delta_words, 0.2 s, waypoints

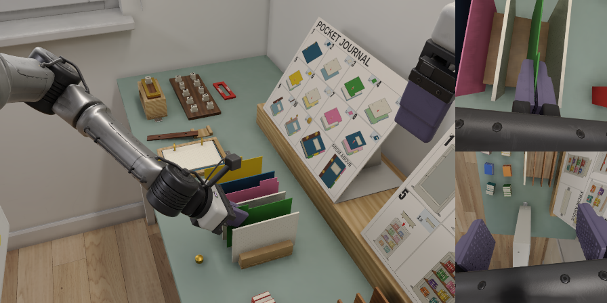R 218 225 358, -6 99 12, 82 -2 57, 94. L 18 656 606, 70 67 25, 33 0 -94, 1. Base. Camera 768, 0 62 78, 100 0 0

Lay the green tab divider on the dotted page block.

R up 1 near 1 L right 1 up 37 away 1 tipaway 0 close 1 B500500500
